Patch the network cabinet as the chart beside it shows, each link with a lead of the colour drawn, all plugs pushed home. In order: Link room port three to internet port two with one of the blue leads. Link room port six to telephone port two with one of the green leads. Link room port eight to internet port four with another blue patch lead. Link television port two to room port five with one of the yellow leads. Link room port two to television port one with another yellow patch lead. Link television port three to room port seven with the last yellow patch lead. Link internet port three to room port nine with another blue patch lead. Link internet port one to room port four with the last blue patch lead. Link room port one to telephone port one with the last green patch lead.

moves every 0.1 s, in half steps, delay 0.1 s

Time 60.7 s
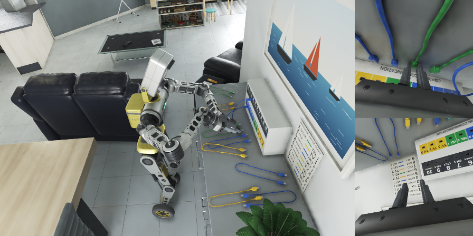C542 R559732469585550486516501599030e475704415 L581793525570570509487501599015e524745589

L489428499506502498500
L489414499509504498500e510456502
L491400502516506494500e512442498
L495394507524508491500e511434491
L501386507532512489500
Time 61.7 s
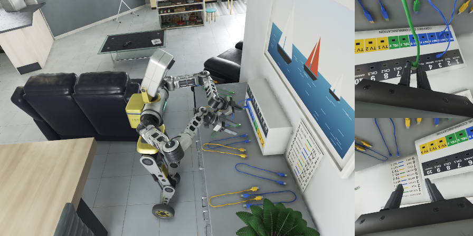C542 R559732469585550486516501599055e475704415 L580740528583550525500454589015e526713585

L507378512549506490500e482422478
L507380512550504492500e478428479
L506380513552502494500e475430476
R500500503501500502500 L507380515553498495500e472434476
R499508511509506508500 L506380516554494497500e469438471
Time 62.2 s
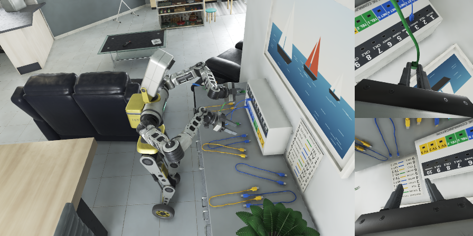C542 R559732469585550486516501599055e476703416 L582707531587528540498419559015e520693579

R498518523520512517500 L506382516556490498500e466442468
R495526535527518527500 L506382516552488501500e465448464
R492530543534522532500 L506382516551486502500e465456461
R490532547536524535500 L506384516549482506500e464464457
R491532549538524536500 L504386515546480506500e466472450
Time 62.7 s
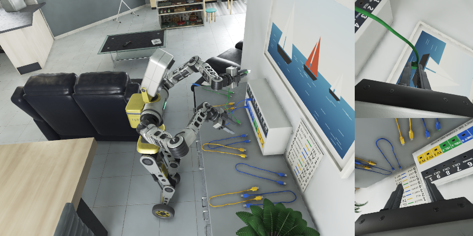C542 R558738478571569488532484593055e484702423 L583675536581504558495401514015e511680569

R491532549538524536500 L502402512539482507500e472482453
R491530549536522535500 L500424510529486507500e478492461
R491528549538522533500 L494448508515492503500
R491528552538524533500 L488464505
R491528552536524535500 L484472503
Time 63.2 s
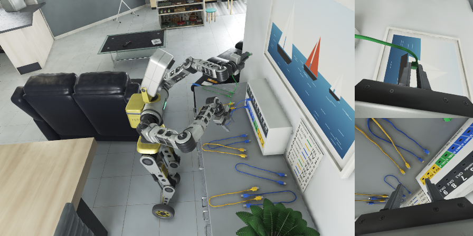C542 R556746491543590503559469574055e492706431 L583654539574492567500401488015e505677561

R491526552536524535500 L484474503
R491526552536524535500 L484474503
R491524552538522533500 L483474501
R492524553538522533500 L483474501
R494522552539524535500e516536516 L483474504
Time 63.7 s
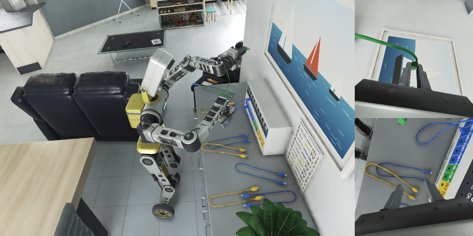C542 R553753505516594529583471548055e498715436 L578647539574491567499401488015e502674561

R492522553538524536500e511534514 L483474504
R492520553536524535500 L483474504
R494520552538524533500 L484472503
R495518551537522532500 L484472503
R497516544531520529500 L484474503
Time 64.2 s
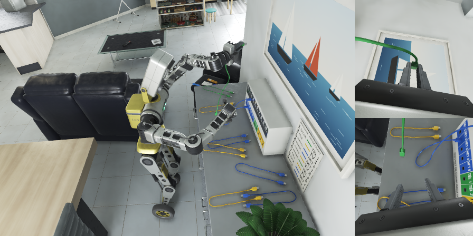C542 R552758519497581559597489520055e500726439 L574640540574492567499401488015e499671561

R498510535523516522500 L484476503
R498506520513508513500 L490484500
R499502506505502503500
L500500500
hold
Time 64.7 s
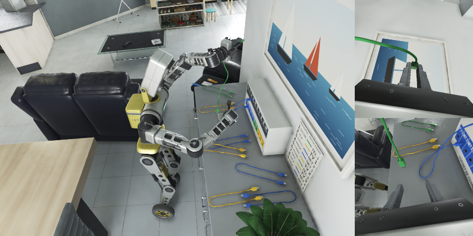C542 R551760525493571571600500510055e500731440 L571636540574491567499401488015e498670561

hold
hold
L501500502501500502500
hold
L500500500
